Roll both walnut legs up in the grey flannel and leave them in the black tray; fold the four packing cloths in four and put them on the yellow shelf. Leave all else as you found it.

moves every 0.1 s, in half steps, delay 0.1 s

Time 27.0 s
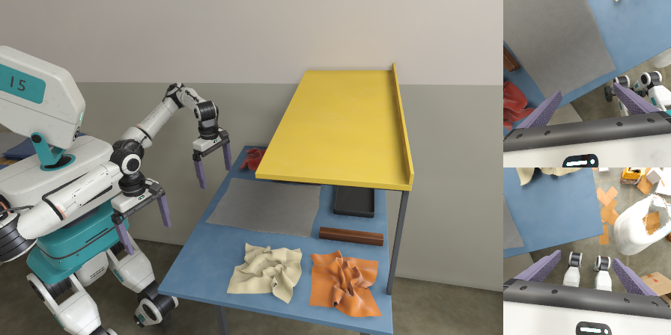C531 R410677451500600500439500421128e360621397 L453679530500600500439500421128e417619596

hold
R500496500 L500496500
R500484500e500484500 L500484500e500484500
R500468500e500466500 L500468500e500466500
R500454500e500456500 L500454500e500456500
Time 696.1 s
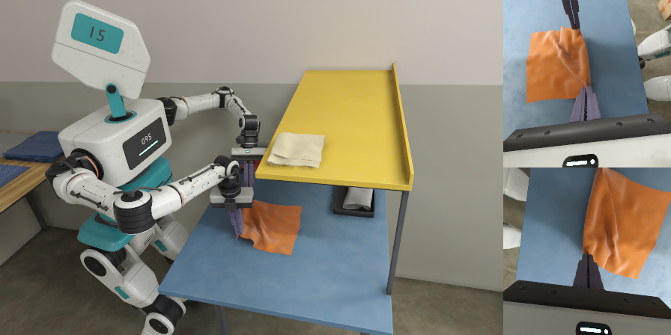C531 R474699478504600508599497486002e423624415 L482697528494588453402503519002e458638629

R492466496499508496500 L502468499501500496500
R491464499499506492500e487470488 L500468500499504492500
R489462500499504492500 L498466501501506491500e499484504
R489462500497504492500 L498462501501506491500
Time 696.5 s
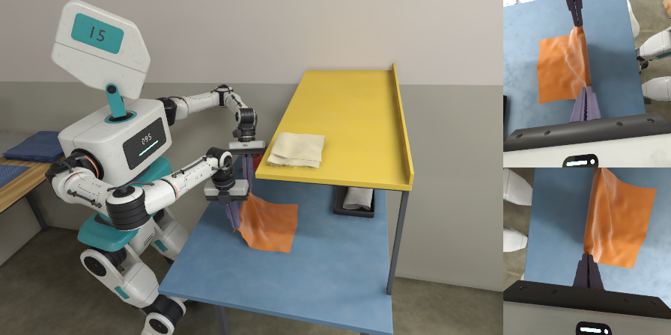C531 R472691477509599508598493481002e421619413 L482690528498588453402507519002e457636630

R489462500497506492500 L498460501501506491500
R487460500497506492500 L499460503499504492500
R487460500500506494500 L498460501499504492500
R487464500500504494500 L498464501500504494500
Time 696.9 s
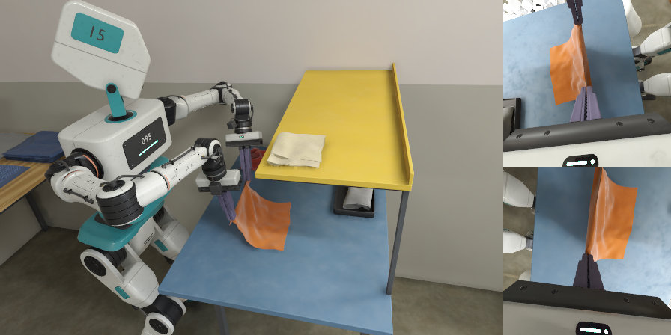C531 R469682477515599505597487478002e419613411 L481681528502589454403514522002e457632630

R491474499499504496500 L498472501501504496500
R494482500499502496500 L498480501501504496500
R496490501
hold
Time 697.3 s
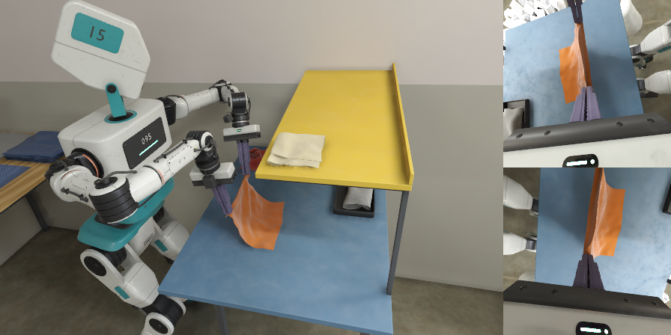C531 R467677477518598505596484476002e417610410 L481676529504589454405517525002e457631630

hold
L500500500
hold
R498504501 L498504501
R494512502501502502500 L494510500503500501500
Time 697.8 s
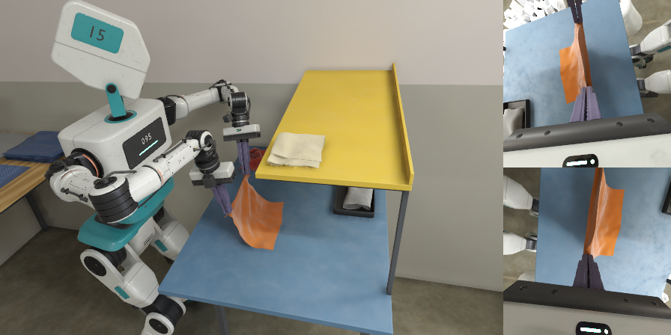C531 R467677477518598505596483476002e417610410 L481675528504589454405517525002e457631630

R490520501499502504500 L490520501503500503500
R484526503499502504500 L485530501506500504500
R480530505499502504500 L482534502506500504500
R476534504500502506500 L478536503506500504500
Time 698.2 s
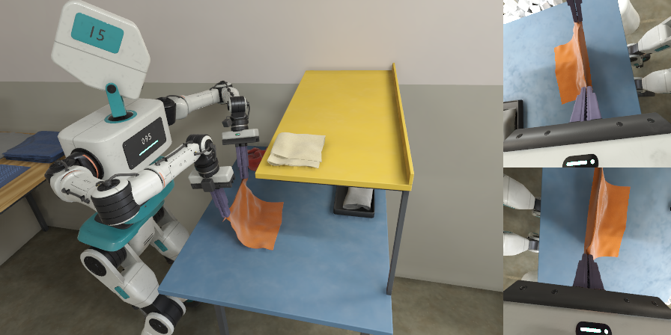C531 R465681478516599504596486475002e417612410 L479679529502590456404515525002e458632630

R476536504501502508500 L476538504506500504500
R476534504500502506500 L474538505506500506500
R474534505501500508500 L475536507507500508500
R472534505501500510500 L474534505507500508500
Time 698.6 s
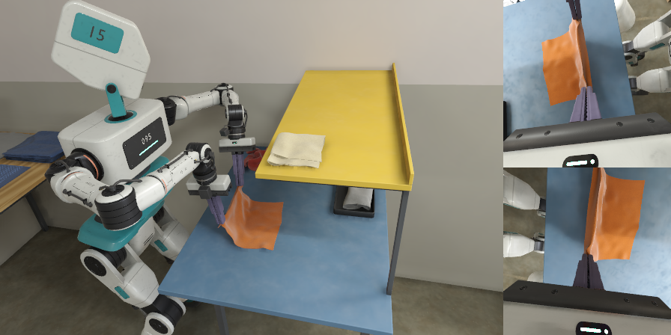C531 R459689479511599504596491474002e418615410 L473689530498592461404509526002e458634629

R470532506502502512500 L470534506508502510500
R467532507503502514500e503512501 L467534507507502513500
R467530507503500516500 L467530507507500514500e505502496
R470530506502500516500 L468530507507500514500
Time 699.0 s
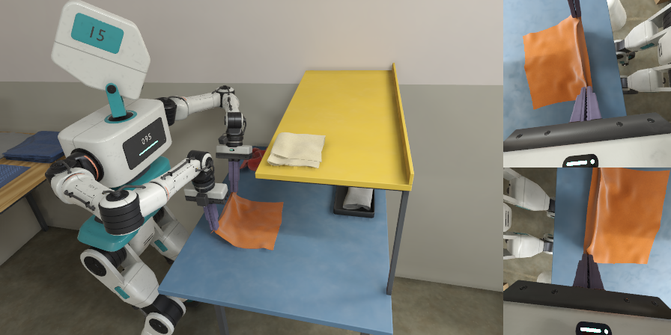C531 R453696481501600506596501473002e418619410 L466696531490593465404500527002e459636628

R474528505501500515500 L476528504507500514500
R480526505502500512500 L480526505507500513500
R486522503504500511500 L487522505504500511500
R494520502503500508500 L494520502503500508500
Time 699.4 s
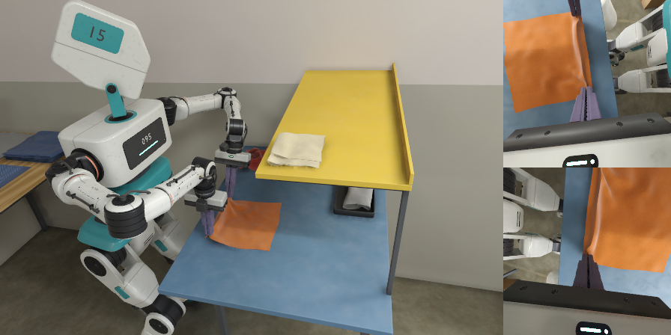C531 R447702482491599508596511473002e420623411 L461702532481593470404489526002e460638626

R502516499501500504500 L502516499
R506514498 L506512500
R509508497 L508508499
R509504497 L508506497
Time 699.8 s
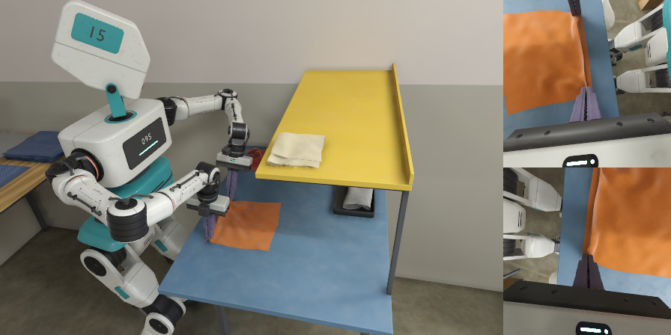C531 R448705482488599509595514473002e420626411 L462705532479593471404486526002e461639626

R506502498 L508504497
R504502499
hold
R500500500
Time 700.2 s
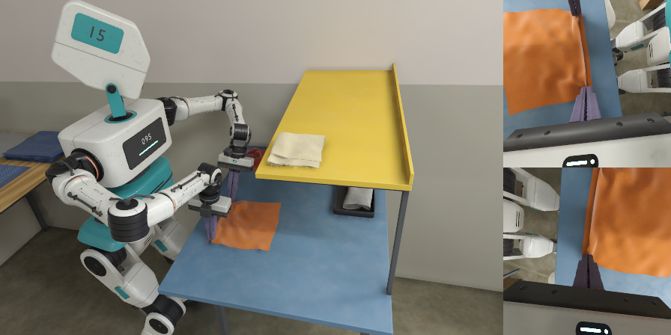C531 R449706481488599509595514473002e420626411 L463706532479593471404486526002e461640625

hold
R500500500500500500522 L500500500501500502522
R500498500 L501498502
hold
hold
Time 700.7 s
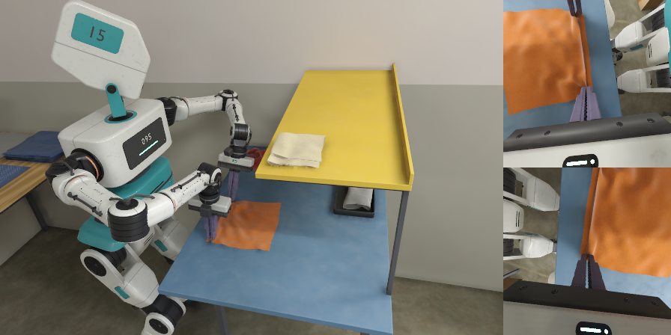C531 R449706481488599509595514473017e420626411 L463706532478593471404486526006e461640625

R500498500 L500498500
R499492498499500498500 L502494499501500497500
R501486497 L502488499503500497500
R501478497499500498500 L501480502505502496500
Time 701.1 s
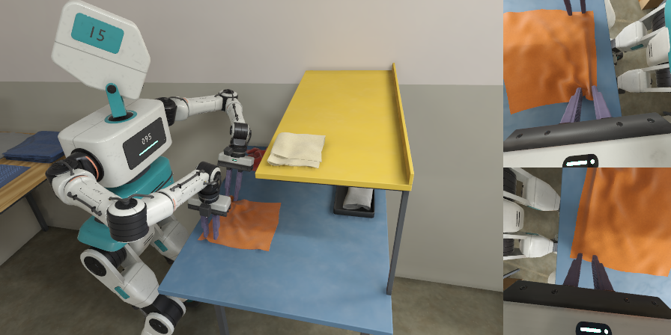C531 R449705481489599508596513473024e420626411 L463705532479594471404487526024e462639625

R502474499499500496500 L501474502505502496500
R499474498 L502472499504500494500
R503474497499500496516 L506472500506500494516
R511472494498500494500 L513472500508502493500
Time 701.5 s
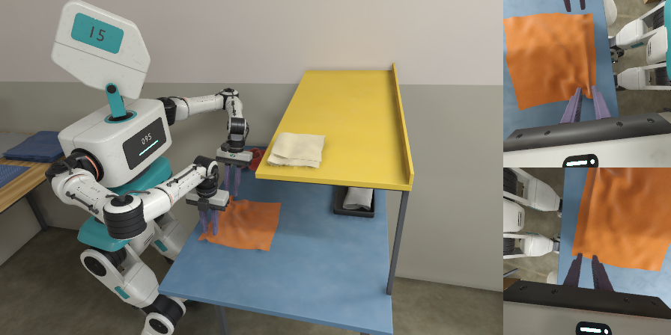C531 R449699480491599508596511473024e419623410 L464699532483595475404489526024e463638623

R520472491498498494500 L522472497509502490500
R533472486500500494500 L533472493511500490500
R543472483499500492500e498480501 L545474490511500490500
R547476482499500492500e498480501 L549476489511500488500
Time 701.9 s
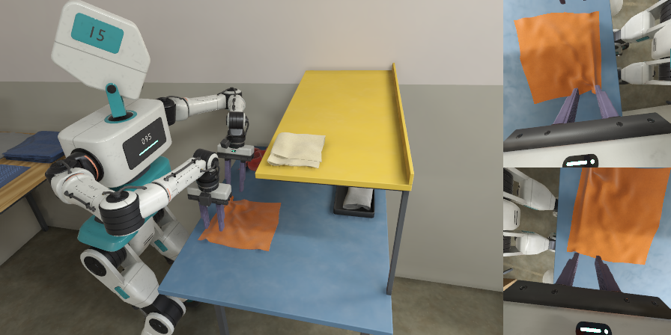C531 R455693478496600507596506473040e419620410 L469693531489598482404494526040e468636618

R547484483499500492500 L547482490511500490500
R544490487500500494500 L544490491510500492500
R537498489499500496500 L537498491508502493500
R529504492 L530504494506502494500
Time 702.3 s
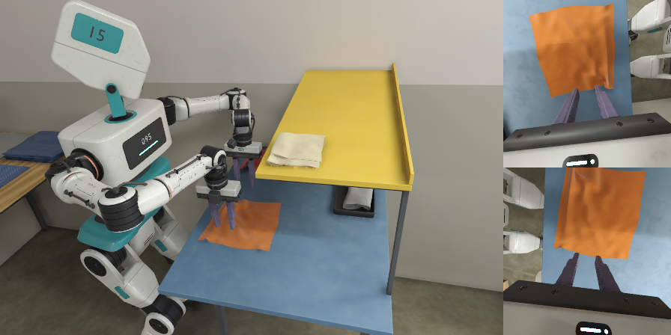C531 R464690475501600507596501474040e419617410 L478690529495599489403498526040e473634610

R521506495 L523508494505500496500
R515506495 L517508494
R509506497 L509504497
hold
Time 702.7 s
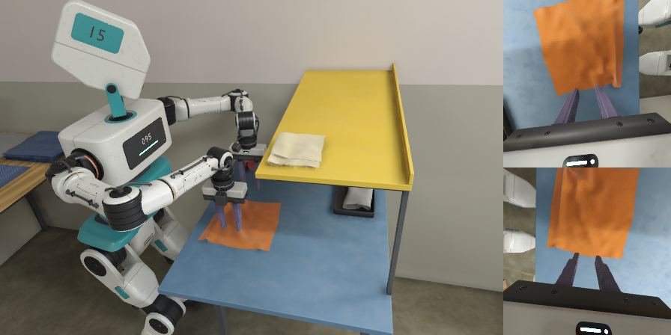C531 R469691473501600506596500473040e420618412 L484691528498600493404500526040e475634606

hold
hold
R500506500 L498508501
R501514502502498499500 L494516500500498500500
R499522503502496499500 L490524501502496499500
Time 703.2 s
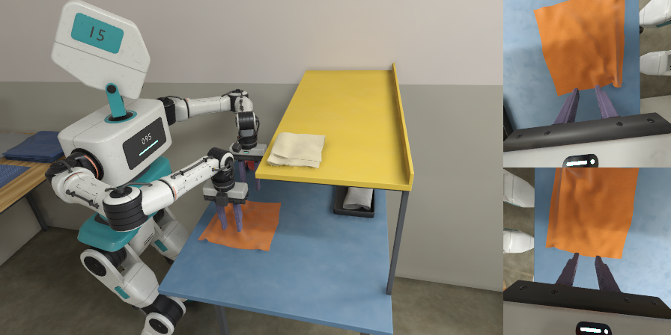C531 R469691474502600506596500473040e420619412 L484691528498600493404500526040e475634606

R499528503500496500500 L488526502502496499500
R499530503500496500500 L488528502500496500500
R501528502499496498500 L491530503500496500500
R499528503499496498500 L492528501500496500500
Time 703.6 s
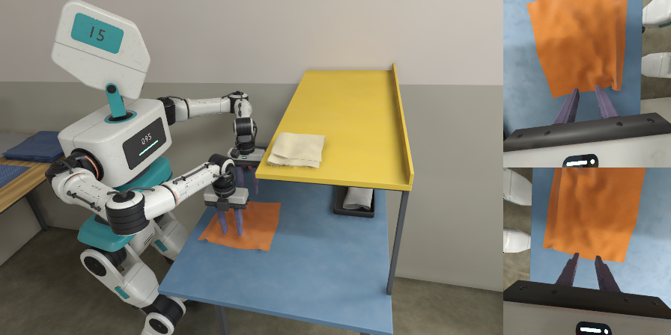C531 R469697474501600507597500476040e421622412 L482697528499600493403500523040e474637607

R499526503502496499500 L494526500
R500522500 L496524501500498500500e499500503
R500520500 L500520500
R500518500 L502516499
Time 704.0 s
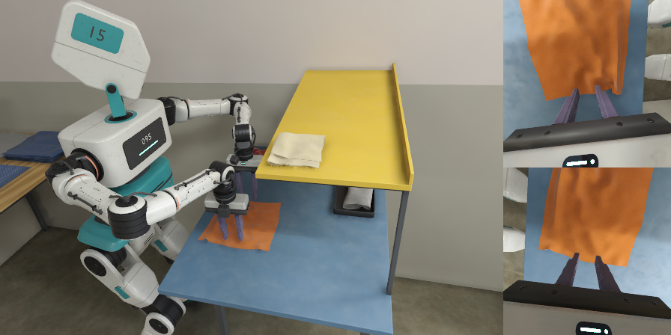C531 R469703474502600507598500479040e421625412 L480703528499600494402500521040e474638607

R500514500e504500505 L500516500
R500510500 L500510500
R500506500 L500504500
L500502500
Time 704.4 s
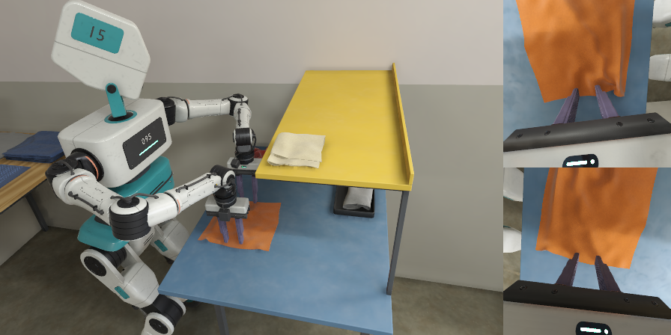C531 R469706474502600507598500479040e421626412 L480706528499600494402500521040e473639607

hold
hold
L500502500
R500508500 L500510500
R503518501 L500518500
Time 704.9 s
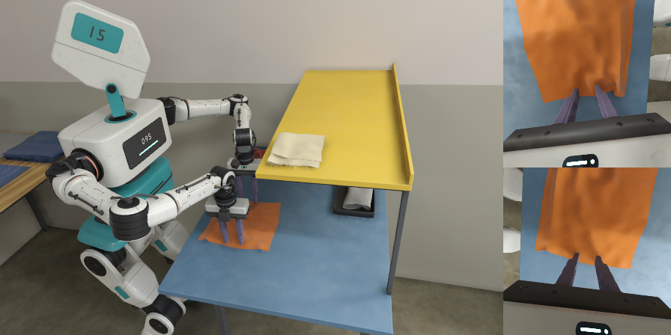C531 R469706474502600507598500479040e421626412 L480706528499600493402500521040e473639607

R503522501 L500520500
R500520500 L500518500
R499518498 L500518500
L500514500
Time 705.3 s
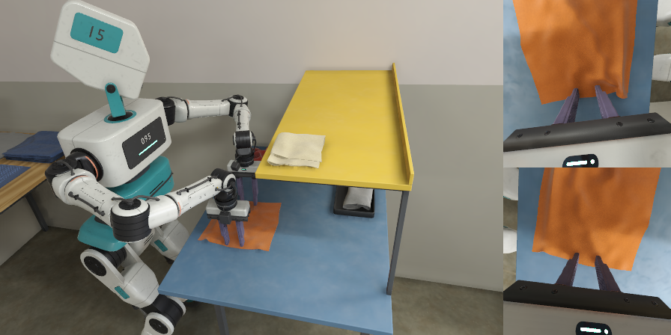C531 R469709475502600507598499479040e421628412 L480709528499600493402500521040e473640607

R498514501 L500512500
R498512501 L500510500
hold
R500510500500500500496 L500510500500500500495
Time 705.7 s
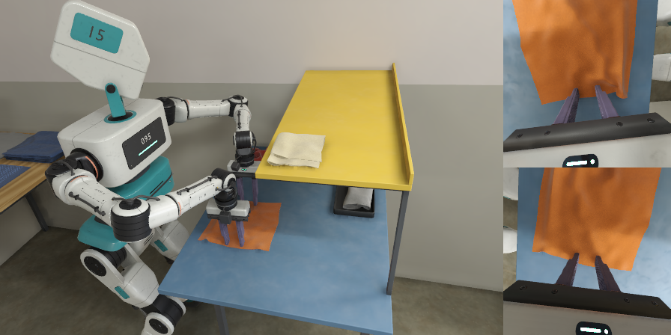C531 R469709475502600507598500479040e421628413 L480709528499600494402500521040e473640607

L500508500
R499510498500500500496
hold
hold
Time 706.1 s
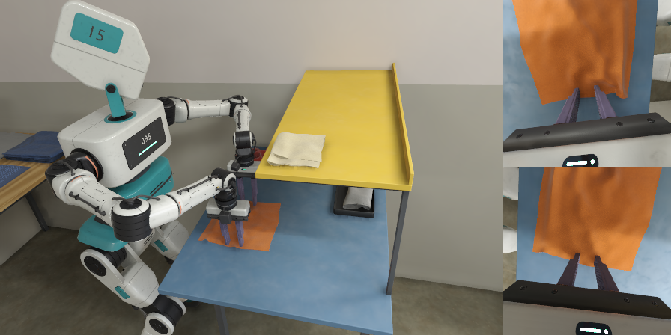C531 R469709475502600507598500479036e422628413 L480709528499600494402500521035e473641607

R500510500500500500497 L500510500
hold
R499510498500502500496
R499510498502502499509
hold
R500512500500500500497 L500510500498500501495
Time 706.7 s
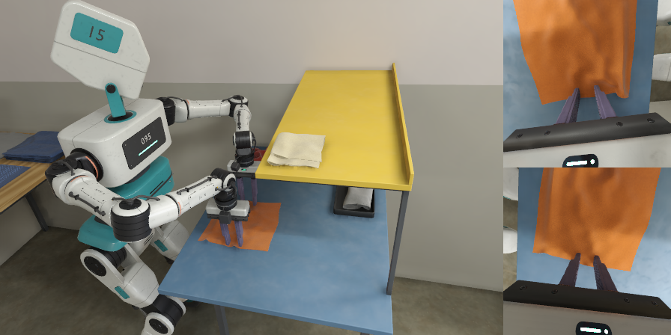C531 R469709475502600507598500478032e421628413 L480709528499600494402500521035e473641607

hold
R499510498
L500512500
hold
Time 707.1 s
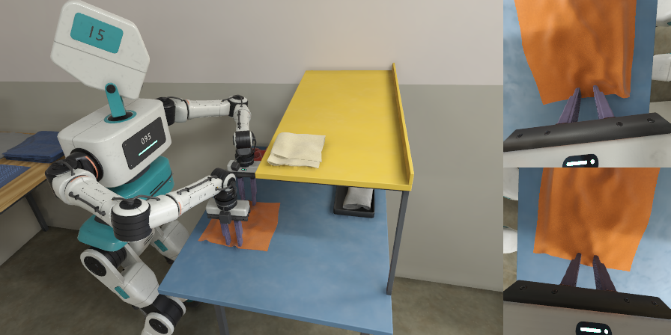C531 R469709475502600507598500479030e421628413 L480709528499600493402500521031e473641607

hold
R499512498500500500496 L501510502501500502495
hold
R501512497500500500495 L501512502500500500495
